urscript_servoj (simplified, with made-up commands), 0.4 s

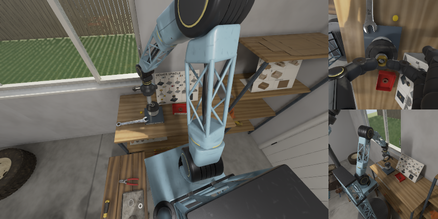R joints 7 19 20 121 -10 40 31, 583 99 214, 1 0 -100, 98 -19 1, 16, tips 0 -23 158, 30 95 176, 0 16 161, -30 98 176. Torso joints 532. Camera 10 179 855, 57 -20 -80, -33 -94 0
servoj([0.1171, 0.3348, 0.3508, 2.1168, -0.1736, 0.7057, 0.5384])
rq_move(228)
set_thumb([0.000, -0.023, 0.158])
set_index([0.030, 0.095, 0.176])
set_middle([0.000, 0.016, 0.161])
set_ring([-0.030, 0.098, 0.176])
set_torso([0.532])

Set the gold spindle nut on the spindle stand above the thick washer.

servoj([0.1374, 0.3271, 0.3438, 2.1405, -0.1722, 0.6987, 0.5124])
rq_move(253)
set_thumb([0.000, -0.016, 0.155])
set_middle([0.000, 0.005, 0.155])
